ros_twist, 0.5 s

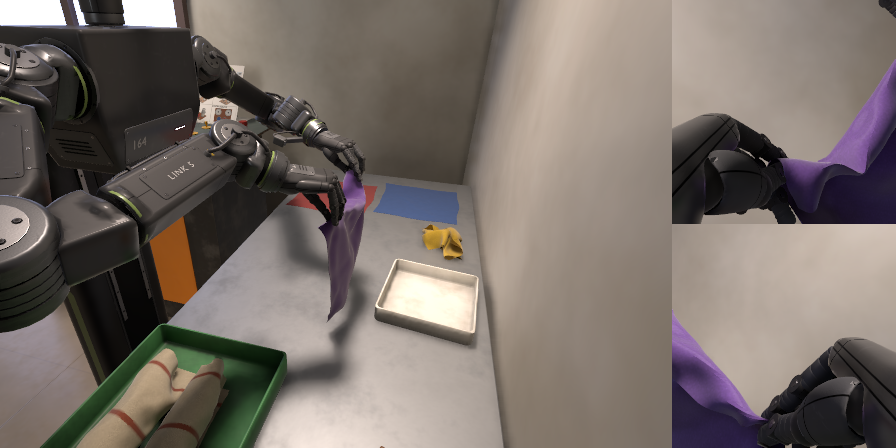R 482 -55 1092, 37 17 -91, 83 39 41, 0, tips 14 32 106, 18 42 105, 5 40 106, -11 39 102, -23 39 92. L 462 149 1079, 44 -16 -88, -83 30 -47, 0, tips 16 -60 95, 18 -71 108, 4 -31 101, -10 -55 102, -24 -56 92. Base. Camera 627 -608 1383, -21 85 -48, 97 26 3

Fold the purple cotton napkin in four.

right_twist: {linear: {x: 0.001, y: -0.001, z: 0.001}, angular: {x: 0.00, y: 0.00, z: 0.00}}
right_gripper: {position: 0.000}
right_thumb: {thumb_x: 0.000, thumb_y: 0.000, thumb_z: 0.000}
right_index: {index_x: 0.000, index_y: 0.000, index_z: 0.000}
right_middle: {middle_x: 0.000, middle_y: 0.000, middle_z: 0.000}
right_ring: {ring_x: 0.000, ring_y: 0.000, ring_z: 0.000}
right_little: {little_x: 0.000, little_y: 0.000, little_z: 0.000}
left_twist: {linear: {x: 0.000, y: -0.002, z: 0.001}, angular: {x: 0.00, y: 0.00, z: 0.00}}
left_gripper: {position: 0.000}
left_thumb: {thumb_x: 0.000, thumb_y: 0.000, thumb_z: 0.000}
left_index: {index_x: 0.000, index_y: 0.000, index_z: 0.000}
left_middle: {middle_x: 0.000, middle_y: 0.000, middle_z: 0.000}
left_ring: {ring_x: 0.000, ring_y: 0.000, ring_z: 0.000}
left_little: {little_x: 0.000, little_y: 0.000, little_z: 0.000}
cmd_vel: {linear: {x: 0.000, y: 0.000}, angular: {z: 0.000}}
